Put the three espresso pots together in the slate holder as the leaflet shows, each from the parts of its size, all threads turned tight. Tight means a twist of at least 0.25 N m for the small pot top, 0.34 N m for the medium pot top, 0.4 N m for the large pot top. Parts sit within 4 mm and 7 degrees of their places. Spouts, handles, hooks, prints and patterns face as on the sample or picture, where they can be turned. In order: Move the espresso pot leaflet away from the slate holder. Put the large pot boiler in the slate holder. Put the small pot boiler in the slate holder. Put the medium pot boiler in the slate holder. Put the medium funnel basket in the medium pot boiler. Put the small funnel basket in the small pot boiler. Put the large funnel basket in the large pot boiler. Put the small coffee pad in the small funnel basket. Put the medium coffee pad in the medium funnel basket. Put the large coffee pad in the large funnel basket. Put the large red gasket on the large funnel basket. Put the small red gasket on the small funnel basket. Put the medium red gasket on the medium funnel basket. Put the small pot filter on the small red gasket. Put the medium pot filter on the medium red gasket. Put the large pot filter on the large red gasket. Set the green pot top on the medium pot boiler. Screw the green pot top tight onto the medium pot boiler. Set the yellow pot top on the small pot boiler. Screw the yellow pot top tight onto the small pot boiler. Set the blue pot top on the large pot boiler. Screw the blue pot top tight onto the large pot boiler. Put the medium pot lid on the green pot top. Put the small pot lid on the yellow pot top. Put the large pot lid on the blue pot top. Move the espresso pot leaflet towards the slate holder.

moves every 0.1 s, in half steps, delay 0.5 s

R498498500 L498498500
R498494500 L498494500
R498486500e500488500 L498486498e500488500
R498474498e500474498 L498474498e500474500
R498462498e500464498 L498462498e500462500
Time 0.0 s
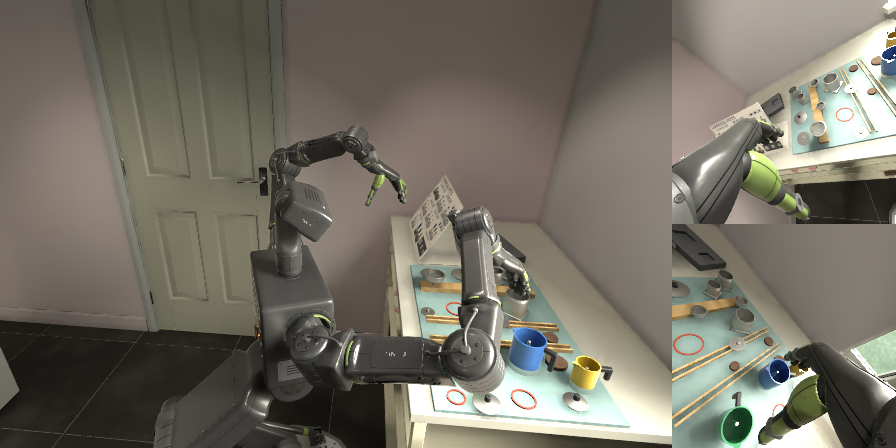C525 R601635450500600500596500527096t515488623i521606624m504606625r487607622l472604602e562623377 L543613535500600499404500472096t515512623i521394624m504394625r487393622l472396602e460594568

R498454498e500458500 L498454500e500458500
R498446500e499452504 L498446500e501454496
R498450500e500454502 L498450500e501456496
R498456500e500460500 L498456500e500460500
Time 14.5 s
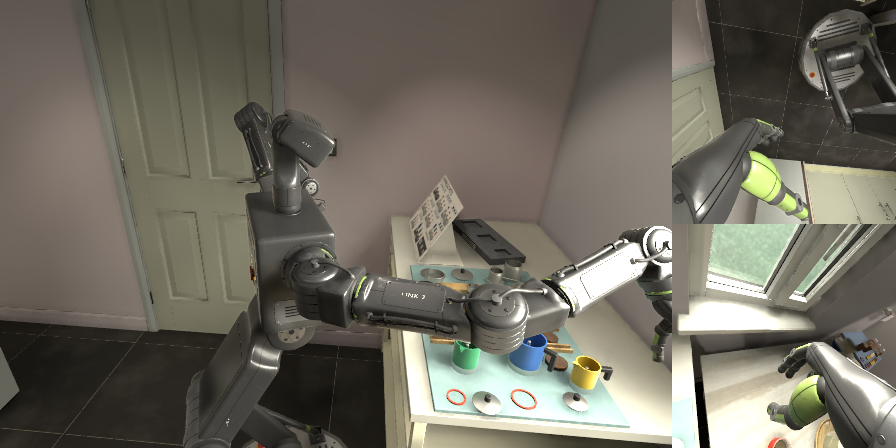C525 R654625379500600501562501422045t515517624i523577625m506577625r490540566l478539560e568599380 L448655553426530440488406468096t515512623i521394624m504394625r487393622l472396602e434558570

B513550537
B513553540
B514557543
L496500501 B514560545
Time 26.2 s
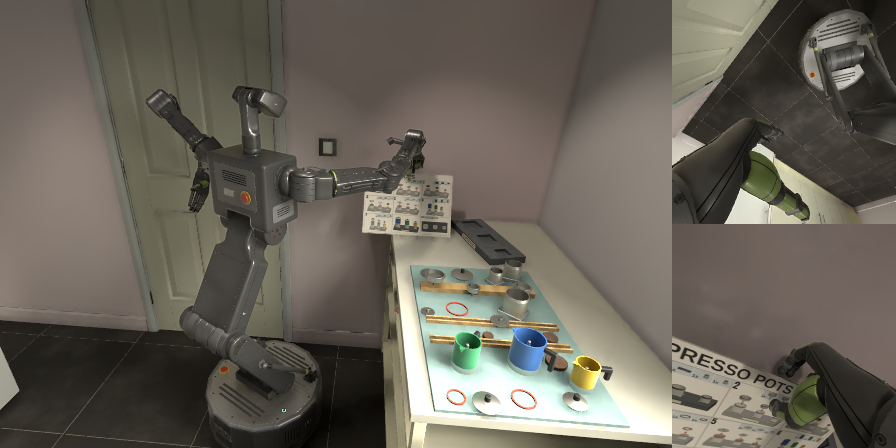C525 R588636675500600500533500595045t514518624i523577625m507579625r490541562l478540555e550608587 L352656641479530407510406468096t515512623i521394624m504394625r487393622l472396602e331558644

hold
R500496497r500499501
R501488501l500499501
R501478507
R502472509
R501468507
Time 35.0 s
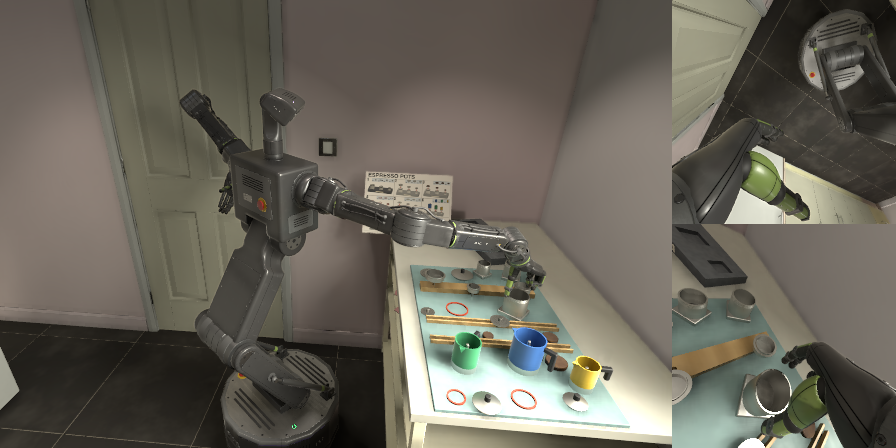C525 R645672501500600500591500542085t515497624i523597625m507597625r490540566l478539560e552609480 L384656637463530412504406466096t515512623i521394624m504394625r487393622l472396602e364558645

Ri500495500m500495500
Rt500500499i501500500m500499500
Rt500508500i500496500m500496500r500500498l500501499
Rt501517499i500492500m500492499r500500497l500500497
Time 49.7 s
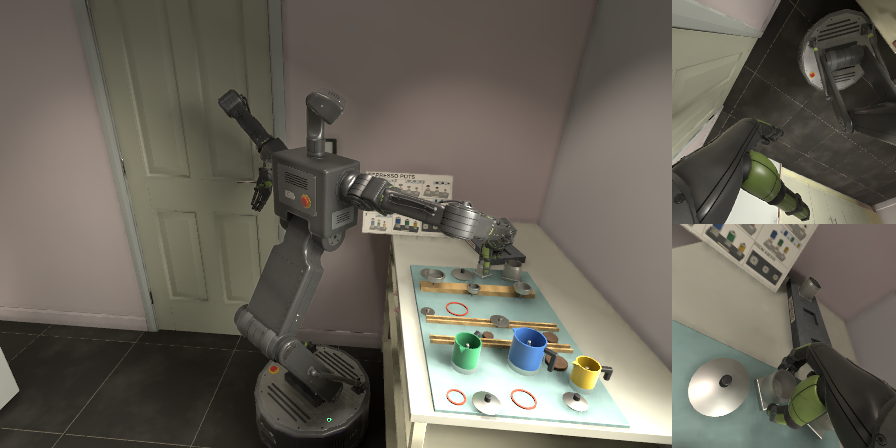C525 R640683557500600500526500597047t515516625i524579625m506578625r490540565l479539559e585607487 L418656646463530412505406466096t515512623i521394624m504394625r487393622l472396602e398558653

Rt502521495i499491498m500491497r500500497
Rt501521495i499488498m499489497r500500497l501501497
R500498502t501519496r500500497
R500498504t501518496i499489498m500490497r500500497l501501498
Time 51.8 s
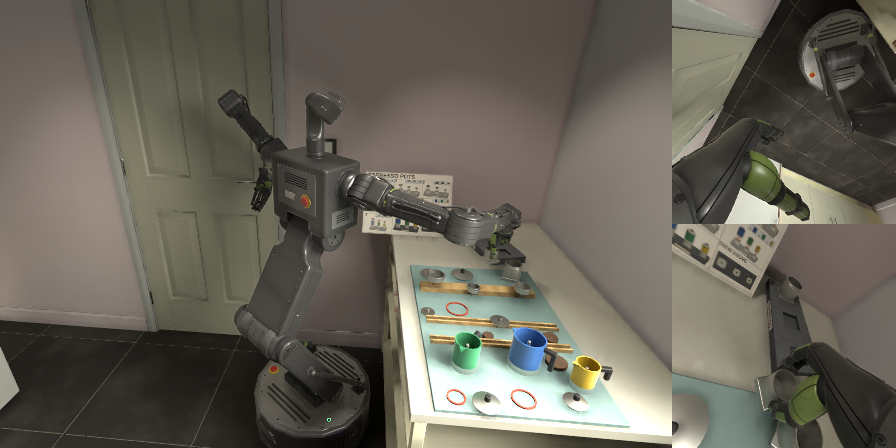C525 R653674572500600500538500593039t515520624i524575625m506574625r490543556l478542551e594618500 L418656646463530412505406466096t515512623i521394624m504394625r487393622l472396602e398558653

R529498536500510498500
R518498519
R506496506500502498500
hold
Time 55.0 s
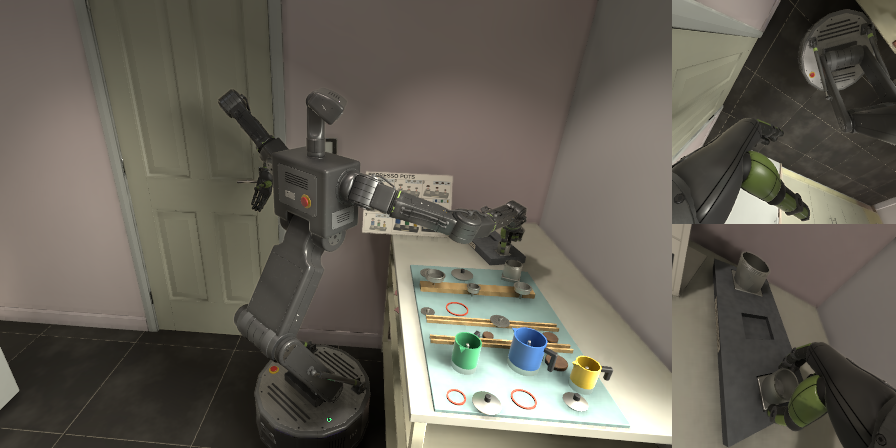C525 R673682593500600500554500584052t515514624i524581625m506581625r490542559l479540553e603628527 L418656646463530412505406466096t515512623i521394624m504394625r487393622l472396602e398558653

R498458496t500492500i500508500m500508500l500500502
R495446492
R494446476500498500500
R490462453500496500500
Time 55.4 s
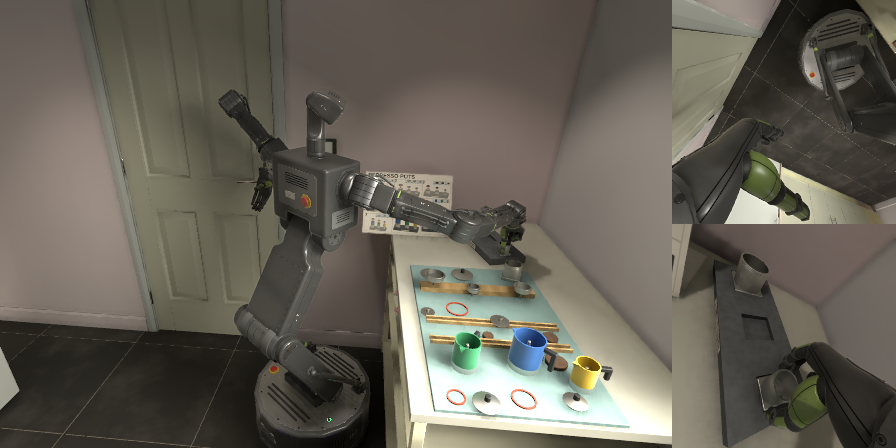C525 R673682594500600500554500584058t515510624i524583625m506583625r490540565l479539557e603628526 L418656646463530412505406466096t515512623i521394624m504394625r487393622l472396602e398558653

R487480433500494500500m500501500
R484494417500492500500
R483500409500490500500
R483502407500490500500
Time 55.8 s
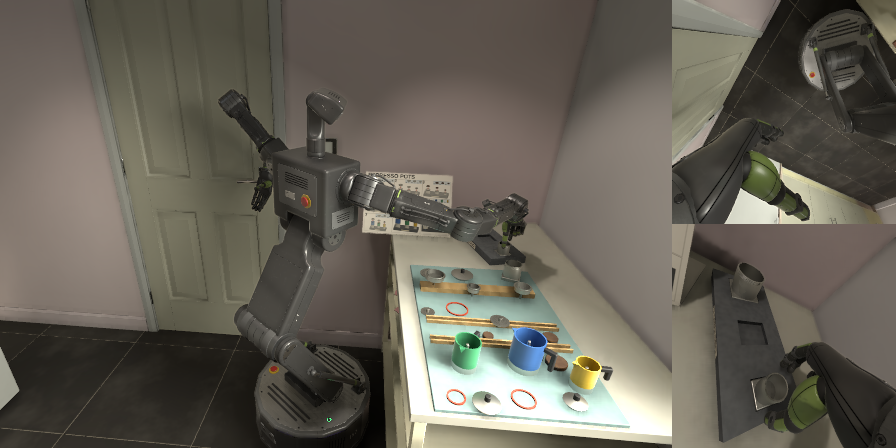C525 R673672592500600500554500584072t515503624i524591625m506590625r490540566l478539559e603624523 L418656646463530412505406466096t515512623i521394624m504394625r487393622l472396602e398558653

R483502411500492500500
R484502417500492500500
R485502433500494502500
R488500455500496502500
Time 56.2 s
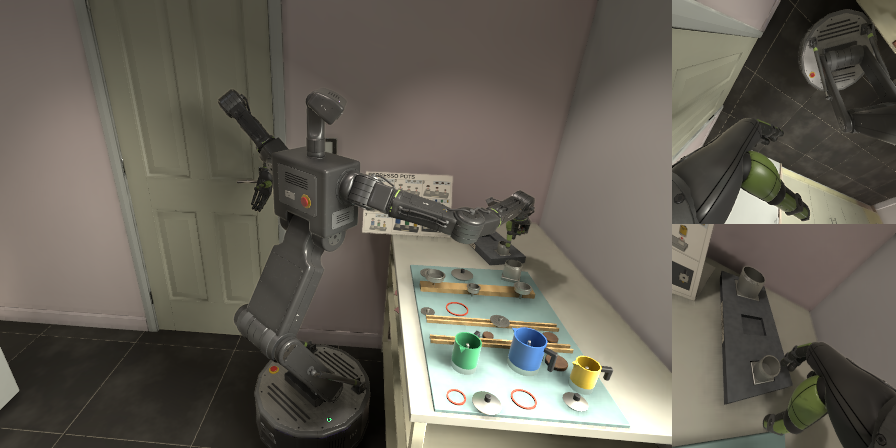C525 R670669577500600500549500587074t515502624i524592625m506592625r490540566l478539559e599621509 L418656646463530412505406466096t515512623i521394624m504394625r487393622l472396602e398558653

R494500474
hold
R500498498
hold
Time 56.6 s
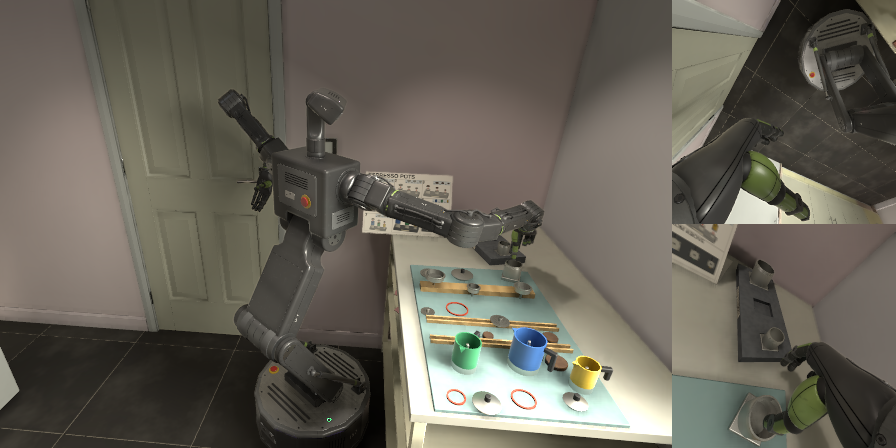C525 R666670558501600500544500590075t515502624i524592625m506592625r490540566l478539559e593617498 L418656646463530412505406466096t515512623i521394624m504394625r487393622l472396602e398558653

hold
R498512500
R496526500t500502500i500499500m500499500
R496532500t500501500
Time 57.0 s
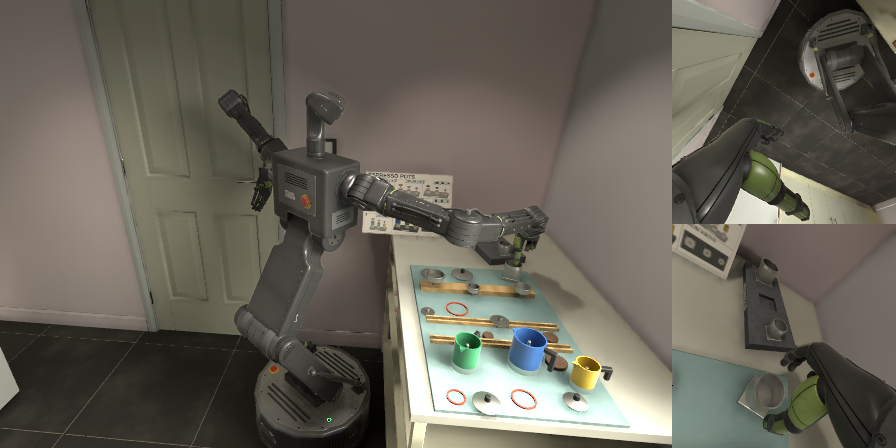C525 R665670553500600500542500591075t515502624i524592625m506592625r490540566l478539559e592615496 L418656646463530412505406466096t515512623i521394624m504394625r487393622l472396602e398558653

R498532500t500506500i500494500m500494500
R500530500t500512500i500488500m500488500
R498524502t500504500i500498500m500498500
R498514502t501511500i500495500m500496499r500500498l501500498
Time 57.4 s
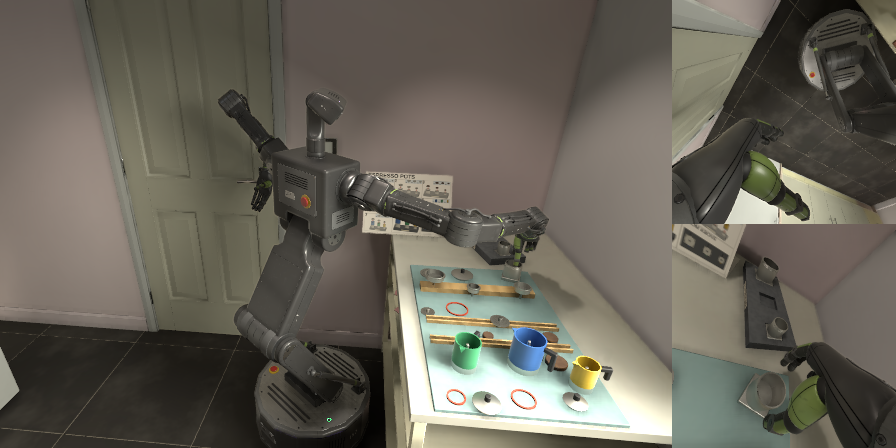C525 R665673553500600500542500591074t515502624i524591625m506591625r490540566l478539559e592616496 L418656646463530412505406466096t515512623i521394624m504394625r487393622l472396602e398558653

Rt501518498i499491499m500492498r500500497
Rt501522497i499488499m500489498r500500497l501500497
Ri499489499r500500497
R498496500t502521496i499487499m500489498r500500497l501500498
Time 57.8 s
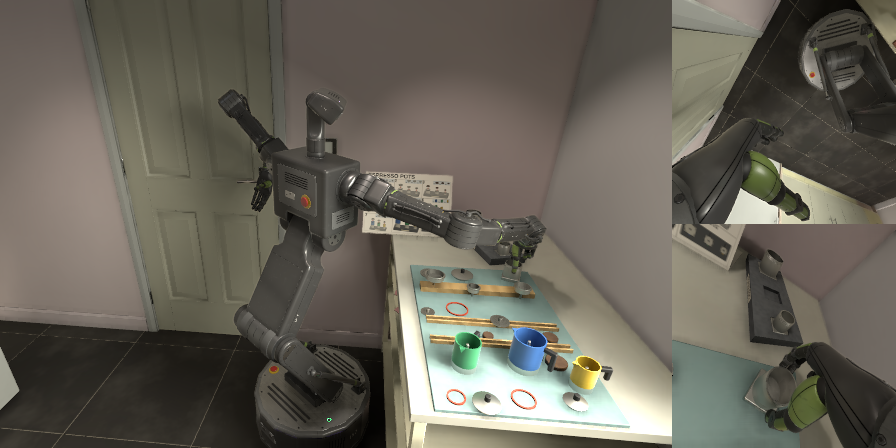C525 R665680553500600500542500591057t515511624i524583625m506583625r490540566l478539559e592618497 L418656646463530412505406466096t515512623i521394624m504394625r487393622l472396602e398558653

Rt502520497r500500497l500500498
Rt502519497i499488499m499490499r500500497l500500498
Rt501517497i499490499m499492499r500500497l500500498
Rt501514498i499491499m500494499l500501498
R498496500t501512498i500493499m500495499r500501498l500501498
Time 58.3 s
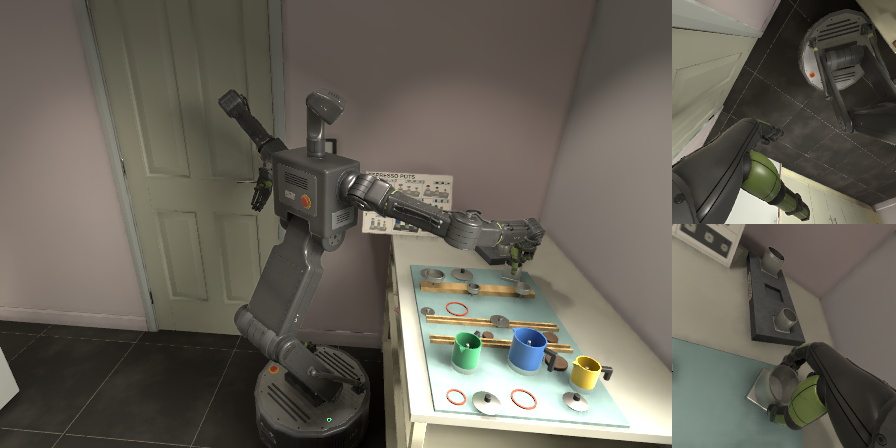C525 R665681553500600500542500591051t515516624i524582625m507581625r490540562l479539556e592618497 L418656646463530412505406466096t515512623i521394624m504394625r487393622l472396602e398558653

Rt501510499m500496500
Rt501510499i500494500r499501498l500501499
Rr499501499l500501499
Ri499494500m500496499
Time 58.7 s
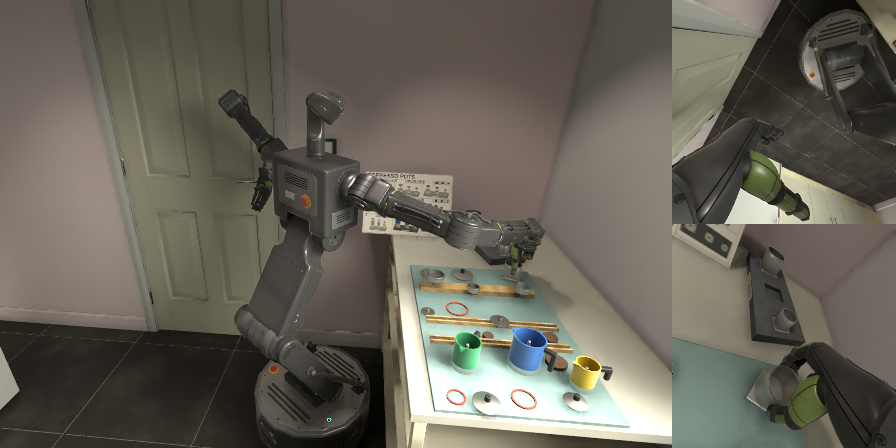C525 R665680553500600500542500591051t515515624i524581625m506580625r490540559l479540553e592618497 L418656646463530412505406466096t515512623i521394624m504394625r487393622l472396602e398558653

R498486502r500502499l500501499
R498468506
R500452520500508500500
R499442542500516500500t501511498i499493499e504486504
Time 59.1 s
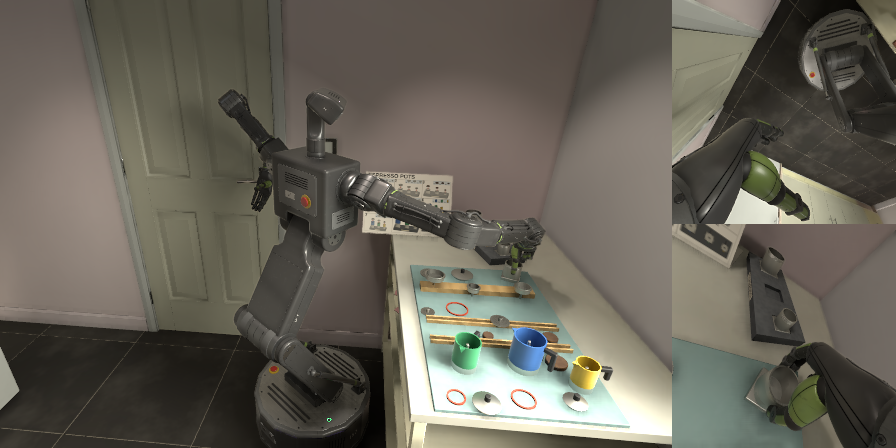C525 R665680552500600500542500591052t515514624i524581626m506580626r490541557l478541552e592618497 L418656646463530412505406466096t515512623i521394624m504394625r487393622l472396602e398558653

R499440566500524500500e511488513
R501444584500532500500e518500527
R501456594500536500500t500513499m500495499e523512540
R503468596500538500500e526518552
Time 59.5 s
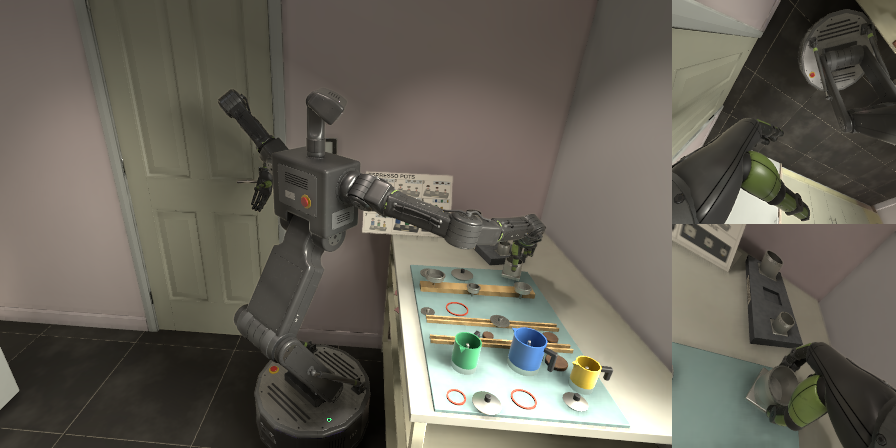C525 R665675554500600500545500589052t515514624i524581626m506580625r490543556l478542551e592617496 L418656646463530412505406466096t515512623i521394624m504394625r487393622l472396602e398558653

R503482596500538500500
R501492596500538500500
R501496594500538500500
R501496594500538500500t501511499
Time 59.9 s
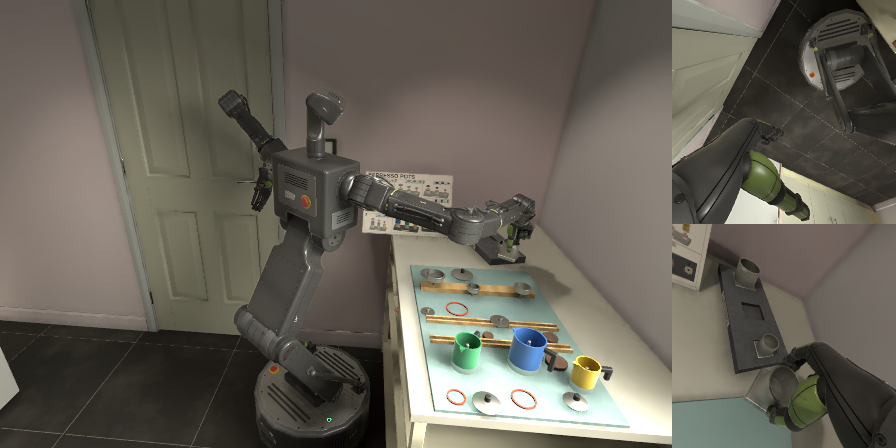C525 R666664571500600500563500577051t515514624i524581625m506580625r490543556l478542551e596617502 L418656646463530412504406466096t515512623i521394624m504394625r487393622l472396602e398558653

R501502594500538498500
R501510594500538498500
R501520590500536500500
R501530586502534500500
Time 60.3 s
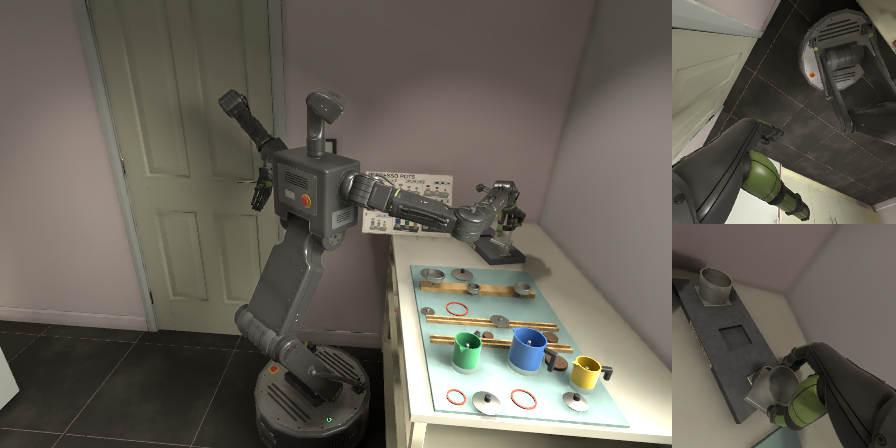C525 R667662592499600500583501556051t515514624i524581625m506580625r490543556l478542551e602621518 L418656646463530412505406466096t515512623i521394624m504394625r487393622l472396602e398558653

R499536570500528500500
R498528548500520500500
R498516524500512498500
R498506506
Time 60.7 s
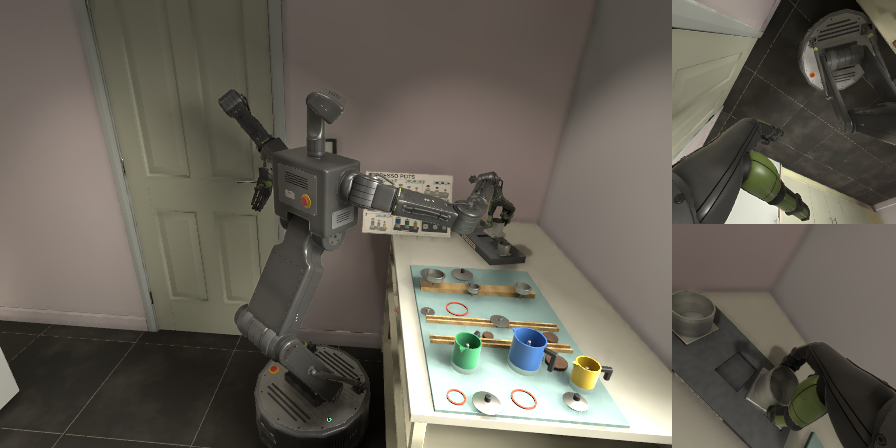C525 R668665613500600500595500531051t515514624i524581625m506580625r490543556l478542551e605625540 L418656646463530412505406466096t515512623i521394624m504394625r487393622l472396602e398558653

hold
hold
hold
hold
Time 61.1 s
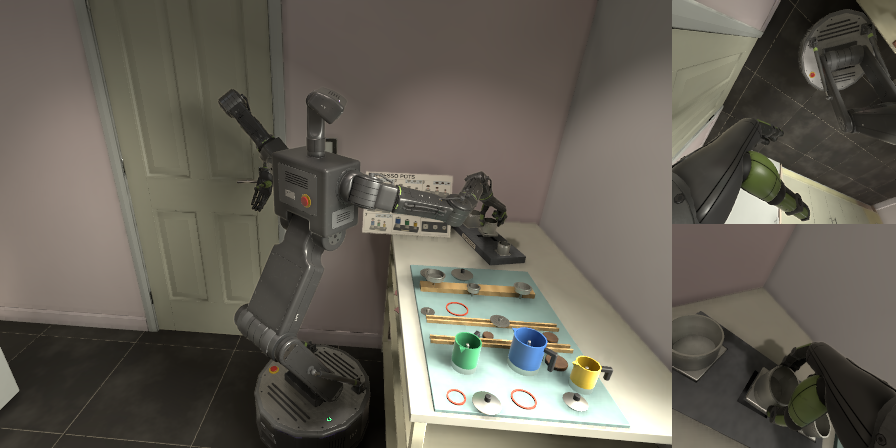C525 R668671625500600500599500515051t515514624i524581625m506580625r490543556l478542551e603627556 L418656646463530412505406467096t515512623i521394624m504394625r487393622l472396602e398557653

hold
R500498498
R500498496
hold
hold
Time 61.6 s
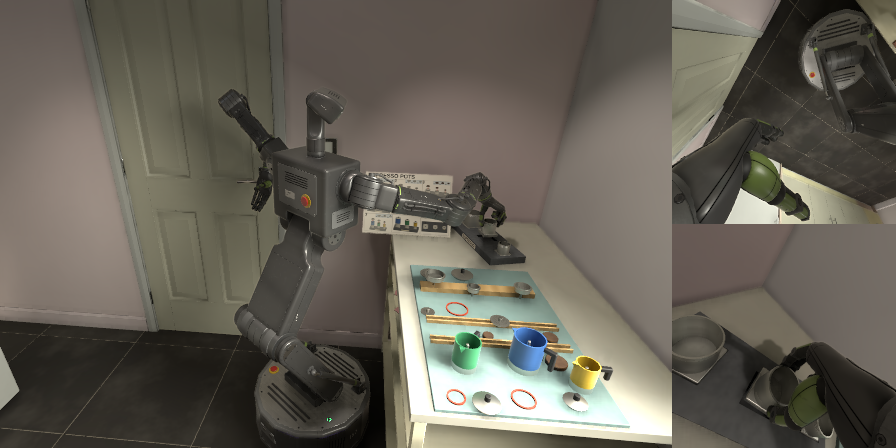C525 R668671625500600500599500514051t515514624i524581625m506580625r490543556l478542551e603627556 L418656646463530412505406466096t515512623i521394624m504394625r487393622l472396602e398558653

hold
R500502498502496500500
R500506498502492500500
R500510496500492500500
R498514496500494500500
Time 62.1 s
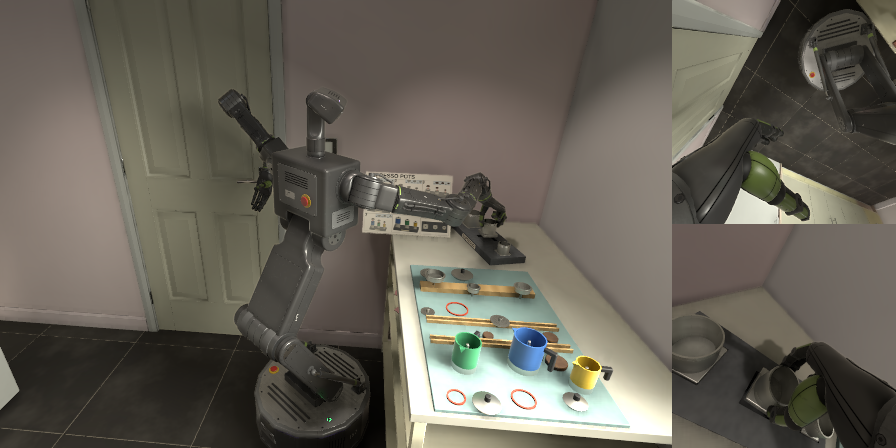C525 R668672625500600500599500515051t515514624i524581625m506580625r490543556l478542551e603627556 L418656646463530412505406467096t515512623i521394624m504394625r487393622l472396602e398558653

R498516498
R498516498
R498516498e502498502
R498512500e500498502
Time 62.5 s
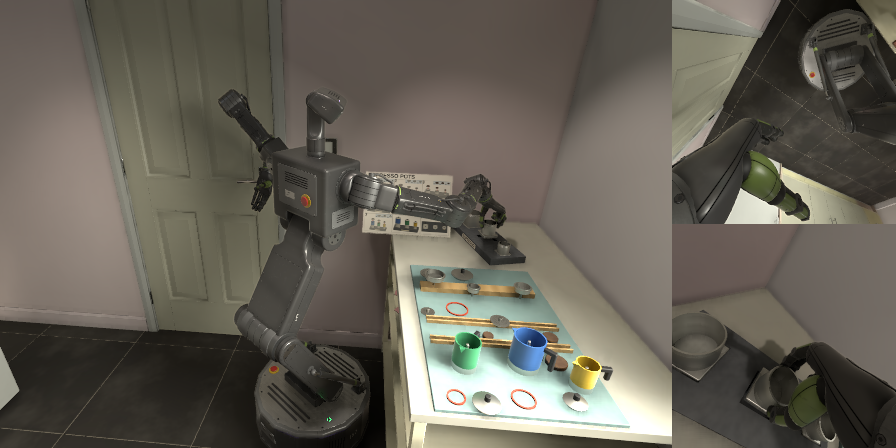C525 R668673625500600500598500519051t515514624i524581625m506580625r490543556l478542551e603628555 L418656646463530412505406467096t515512623i521394624m504394625r487393622l472396602e398558653

R500504498
hold
hold
Rt501512499
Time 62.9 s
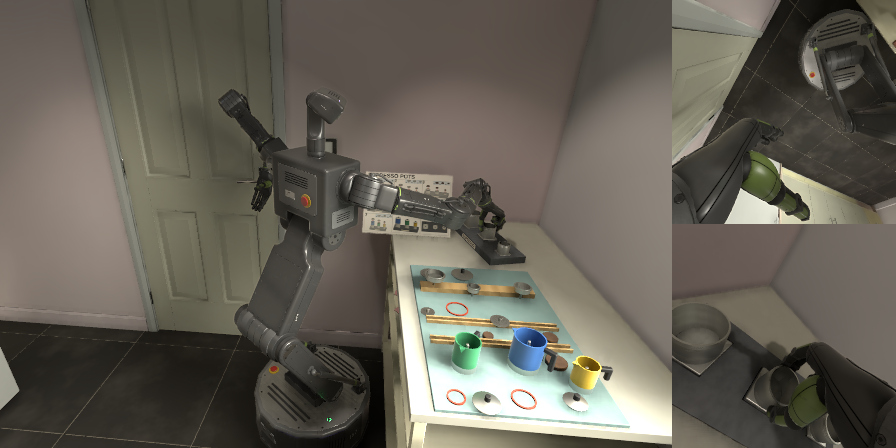C525 R668678625500600500598500520051t515514624i524581625m506580625r490543556l478542551e603629554 L418656646463530412505406467096t515512623i521394624m504394625r487393622l472396602e398558653

R498498498t501509499i499495500m500497499
Rt500503500i500498500m500499500
Rt500499500i500501500m500501500
Rt500497500i500503500m500503500
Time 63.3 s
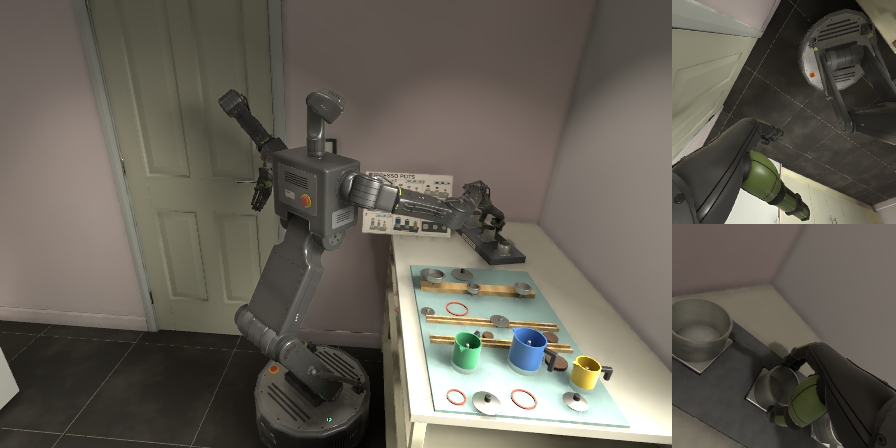C525 R668679625500600500598500520051t515514624i524581625m506580625r490543556l478542551e603630554 L418656646463530412505406466096t515512623i521394624m504394625r487393622l472396602e398558653

Rt500495500i500505500m500505500
Rt500494500i500505500m500505500r500498504l500498504
Rt500496500i500502500m500503500r500499504l500499503
Rr500498507l501498506
Rt500496500i500503500m500504500r500500504l500500503
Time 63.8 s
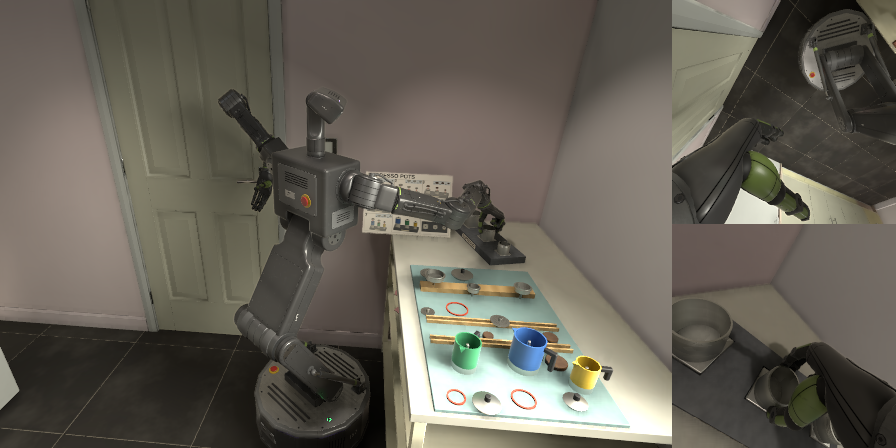C525 R668679625500600500598500520055t515512625i524583625m506582625r490543556l478542551e603630554 L418656646463530412505406466096t515512623i521394624m504394625r487393622l472396602e398558653

R500494498t500497500r500500503l500500503
R500490498r500500502l500500502
R500476498r500500502
R498462496500498500500t500498500i500502500m500502500
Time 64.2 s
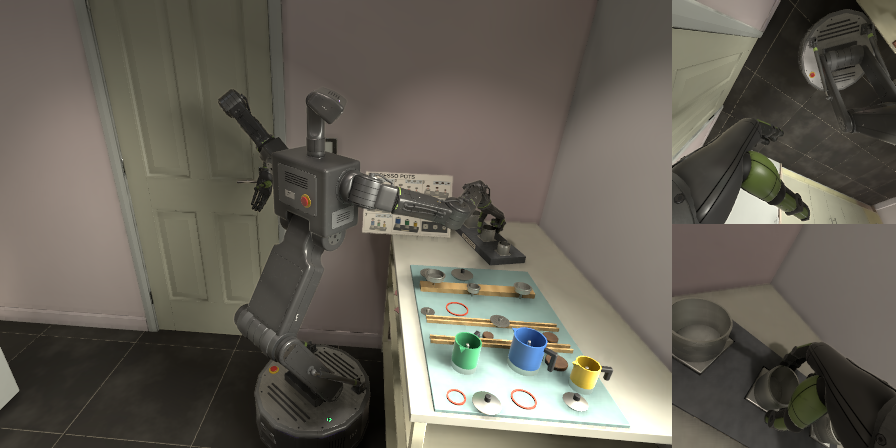C525 R668679625500600500598500520064t515507625i524587625m506586625r490541561l478540555e603630554 L418656646463530412505406467096t515512623i521394624m504394625r487393622l472396602e398558653

R497448488500496500500r500499501l501500501
R498444474500492500500r500499501
R496460446500486500500l501499501
R494482422500478500500
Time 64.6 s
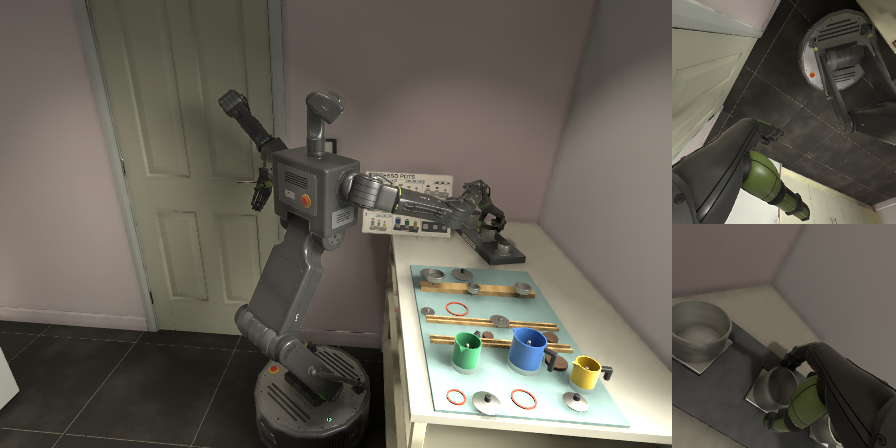C525 R668677625500600500598500520070t515504625i524590625m506590625r490541564l478540558e603629554 L418656646463530412505406467096t515512623i521394624m504394625r487393622l472396602e398558653

R495498406500472500500
R494504398500470500500
R492506396500470500500
R492504398500468502500
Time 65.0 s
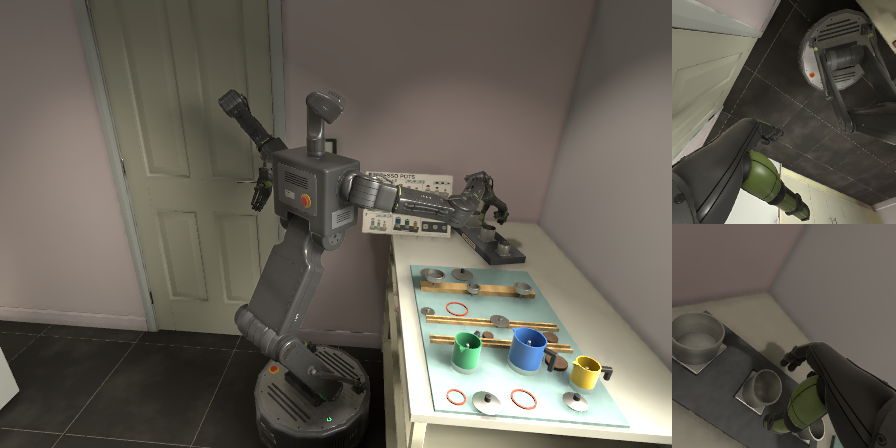C525 R667667619500600500596499526074t515503625i524591625m506591625r490540566l479540559e605626546 L418656646463530412504406467096t515512623i521394624m504394625r487393622l472396602e398558653

R490504398500468502500
R490504398502470500500
R492504398500470500500
R492504398500470500500
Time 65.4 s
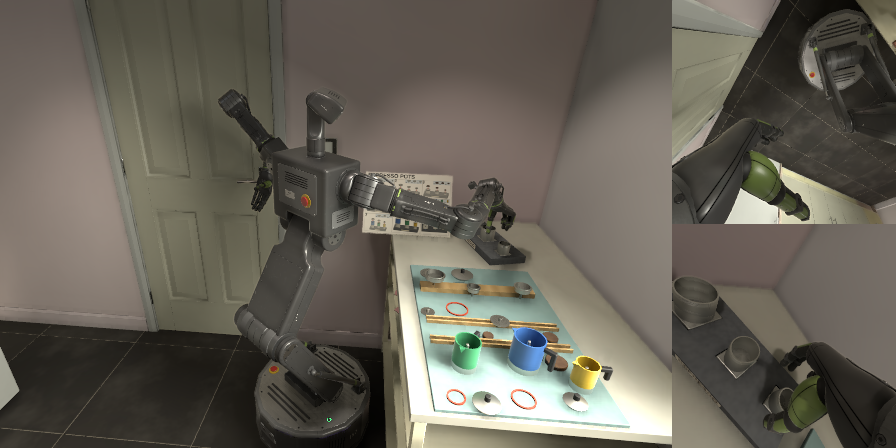C525 R666667598501600500588499547074t515503625i524591625m506591625r490540566l479539559e602625522 L418656646464530412505406466096t515512623i521394624m504394625r487393622l472396602e398558653

R492506398500470500500
R492506398500468500500
R492504400500468500500
R492504400500468500500
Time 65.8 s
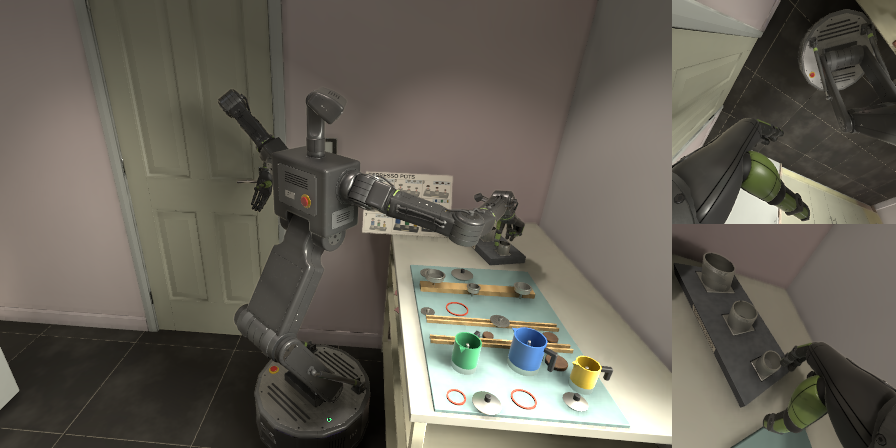C525 R664669575500600500575500567074t515503625i524591625m506591625r490540566l479539559e596619503 L418656646464530412505406466096t515512623i521394624m504394625r487393622l472396602e398558653

R492506400500468500500
R492506402500470500500
R491504406498470500500
R491504414500472500500
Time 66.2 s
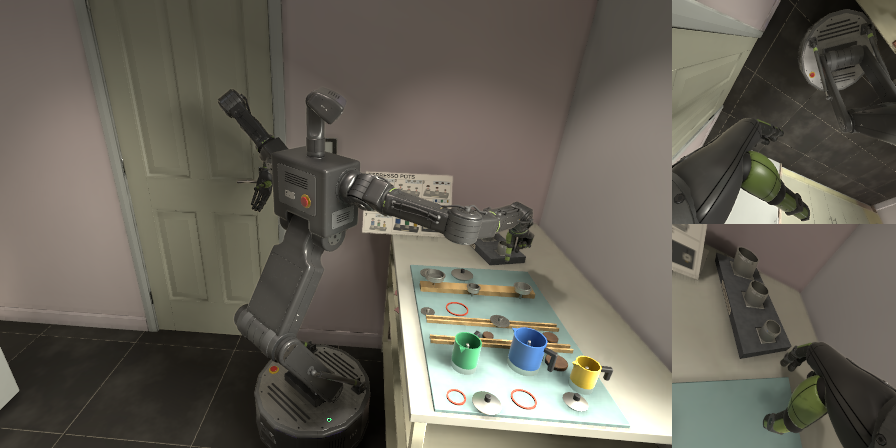C525 R662670552500600500557499582074t515503625i524591625m506591625r490540566l479539559e589611491 L418656646464530412505406466096t515512623i521394624m504394625r487393622l472396602e398558653

R495504436500478500500
R497502460498486500500
R497500482
hold
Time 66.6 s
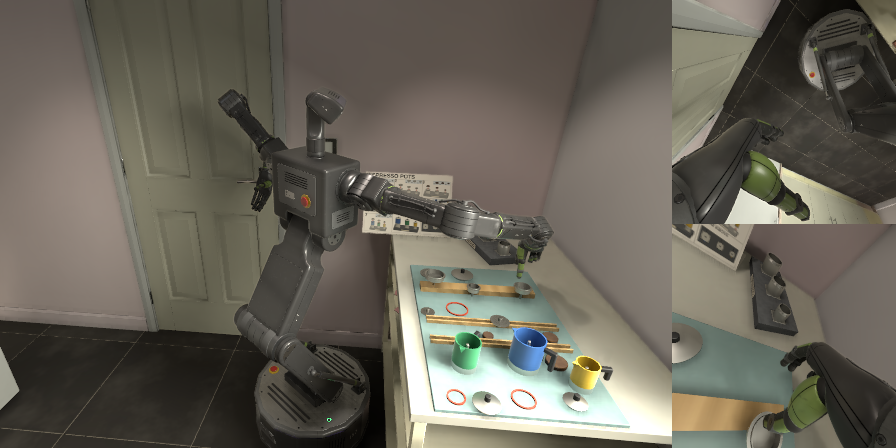C525 R661672531500600500537500593074t515503625i524591625m506591625r490540566l479539559e585606487 L418656646464530412505406466096t515512623i521394624m504394625r487393622l472396602e398558653

R498498500
hold
R498500502
R498510504
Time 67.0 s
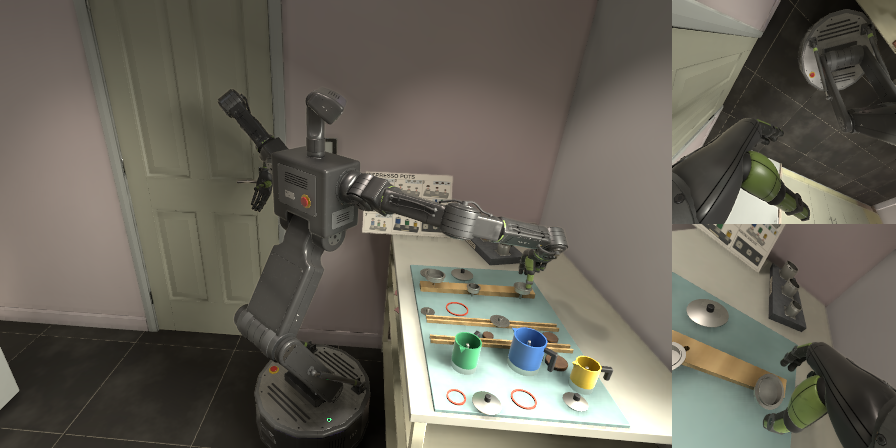C525 R660672520500600500526500597074t515503625i524591625m506591625r490540566l479539559e586607488 L418656645463530412505406466096t515512623i521394624m504394625r487393622l472396602e398558653

R500522506t500499500
R500526506t500504500i500498500m500497500
R498524504t500503500i500495500m500495500
R498522502t500511500i500488500m500488500
R500520500500500500500t500510500i500489500m500489500
R498512500t500501500i500499500m500499500
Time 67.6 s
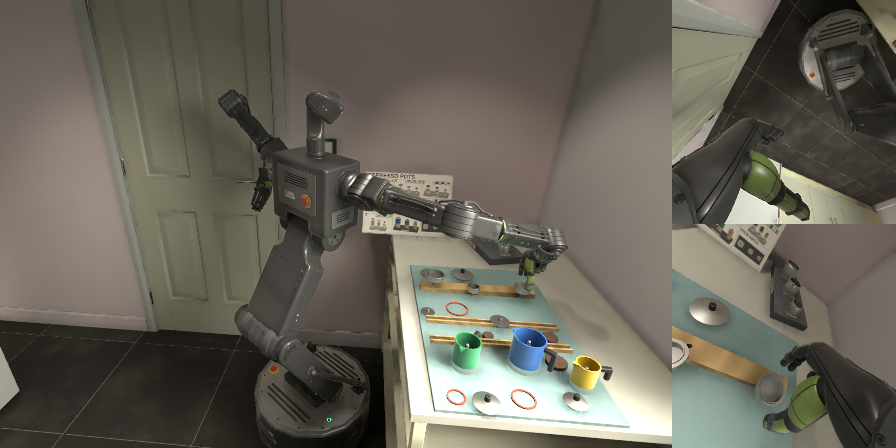C525 R660674520500600500526500597074t515503625i524591625m506591625r490540566l479539559e586607488 L418656646463530412505406466096t515512623i521394624m504394625r487393622l472396602e398558653

R498502502t501505500i500498500m500498500r500500499l500500499
Rt500503500i500498500m500498500r500500501l500500501
Rl500500501
hold
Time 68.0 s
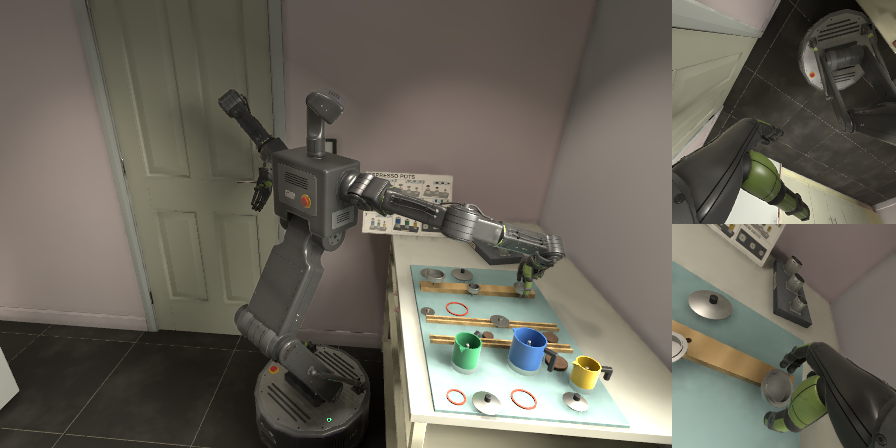C525 R660680521500600500526500597058t515509625i524583625m506583625r490540566l479539559e587610489 L418656646463530412505406466096t515512623i521394624m504394625r487393622l472396602e398558653

Rt500505499i500497499m500497499r500500498l500500498
Rt501510498i500495499m500496499r500500497
Rt501510498m500495499r500500497l501500497
R498498504i499495500m500494499r500500497l501501497
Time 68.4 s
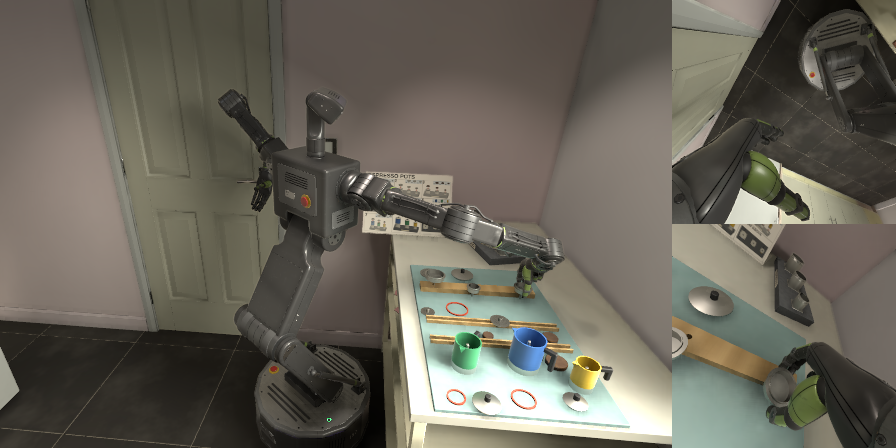C525 R660681521500600500526500597050t515514625i524579626m506579625r490540566l479539560e587610489 L418656646463530412505406466096t515512623i521394624m504394625r487393622l472396602e398558653

Rt500505500i499496500m500496500r500500497
Rt500503500i500497500m500497500r500500497l500500498
Rt500502500i500498500m500498500l500500498
Rt500502500i500499500m500499500r500501499l500501499
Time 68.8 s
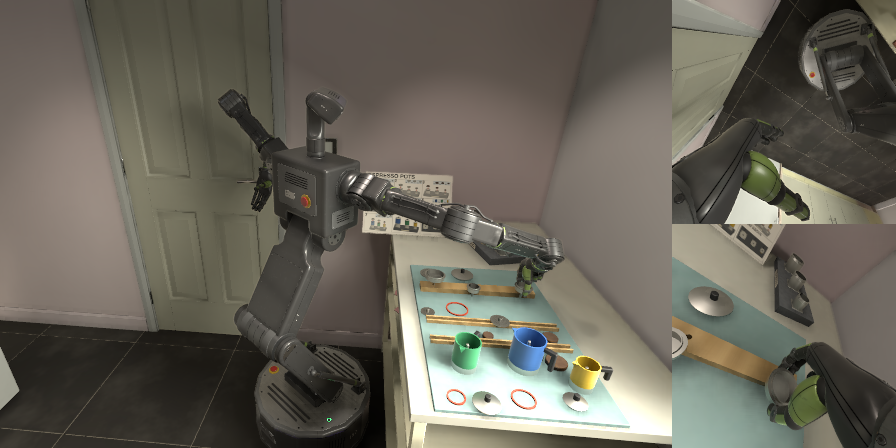C525 R660681521500600500526500597045t515518624i524577625m506578625r490540564l479539558e587610489 L418656646463530412505406466096t515512623i521394624m504394625r487393622l472396602e398558653

Rt500501500
R498488502r500501501l500500502
R498472502t500501500i500499500m500499500r500500502
R500460504r500500503l500499502
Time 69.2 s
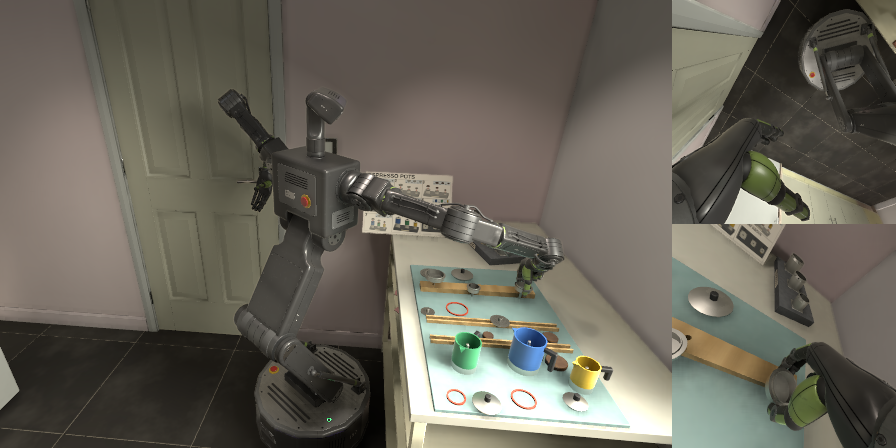C525 R660681521500600500526500597045t515516624i524577625m506577625r490540560l479540554e587610489 L418656646463530412505406466096t515512623i521394624m504394625r487393622l472396602e398558653

R501456508t500501500i499500500l500499502
R500458522500502500500
R501464540500506500500r500500501
R503472564500508500500t500501500
R505480588500512500500i501500500
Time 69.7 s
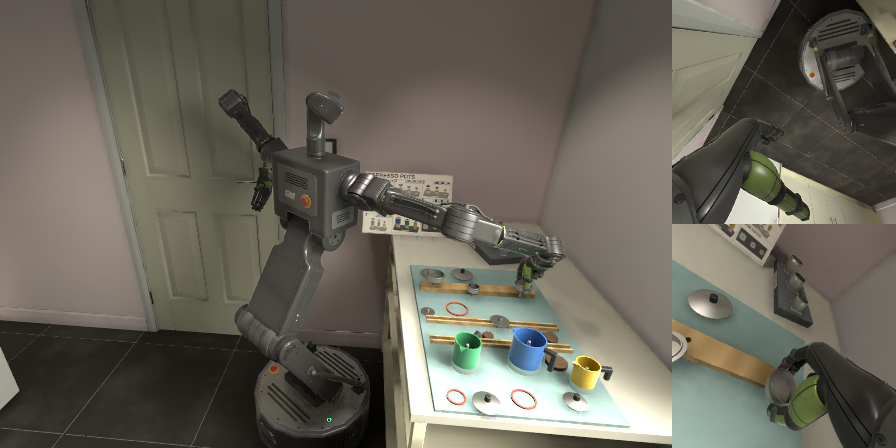C525 R660678521500600500526500597046t515515624i524577625m506577625r490541562l479540556e586608488 L418656646463530412505406466096t515512623i521394624m504394625r487393622l472396602e398558653

R506484602500514500500l501500501
R506484606500516500500
R506486608502516500500i500499500r500500501
R507486610502516500500e527528538
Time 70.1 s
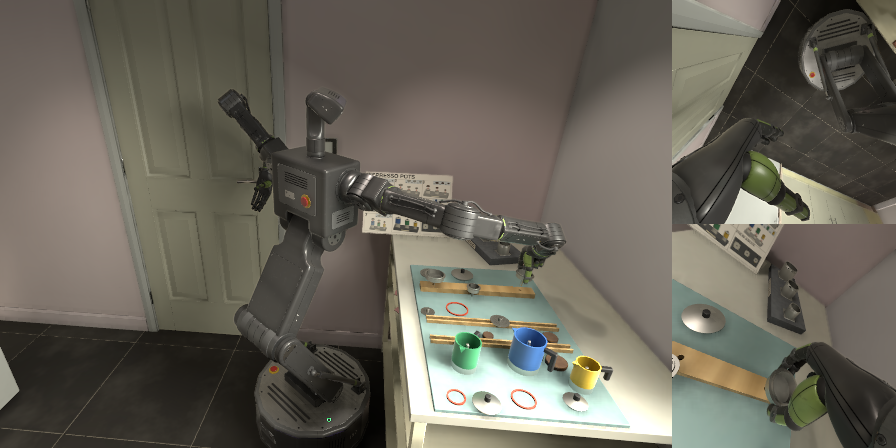C525 R660670527500600500529500596047t515515624i523577625m506577625r490541564l478539558e586607488 L418656645463530412505406466096t515512623i521394624m504394625r487393622l472396602e398558653

R506486608500516500500e532522548
R506484608500514500500m501500500
R504486606500514500500
R504488606500516500500
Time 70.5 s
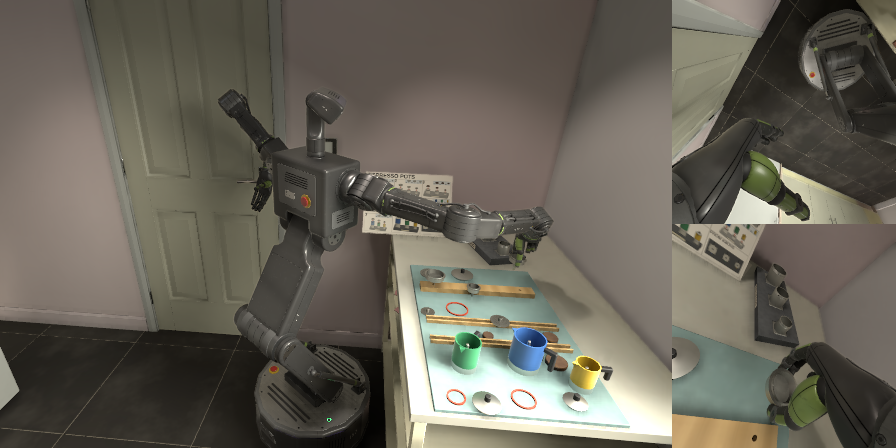C525 R662667549500600500539500592047t515515624i524577625m506577625r490541564l479539558e590613493 L418656646463530412505406466096t515512623i521394624m504394625r487393622l472396602e398558653

R506488606500516500500m499500500
R506486606500516500500
R504486606500516498500
R504490606500516498500
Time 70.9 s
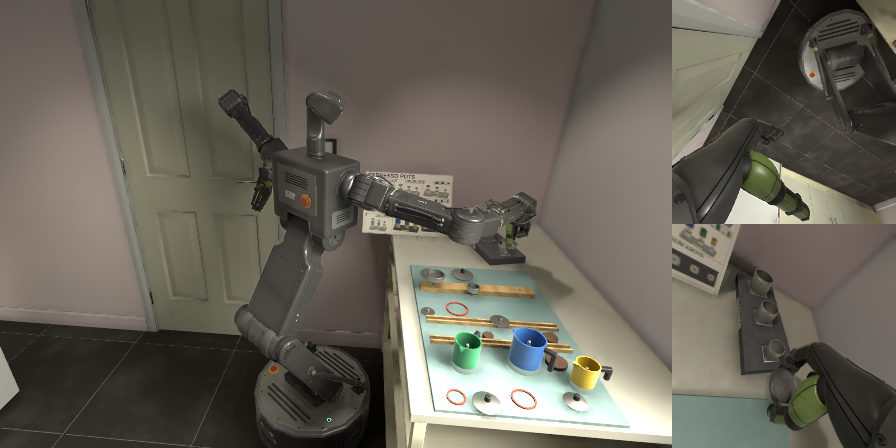C525 R664664573499600500549500587047t515515624i524577625m507577625r491541565l479539559e597618506 L418656646463530412505406466096t515512623i521394624m504394625r487393622l472396602e398558653

R504494602500514500500
R506494598502514500500
R504496582502512498500
R501498558500508498500
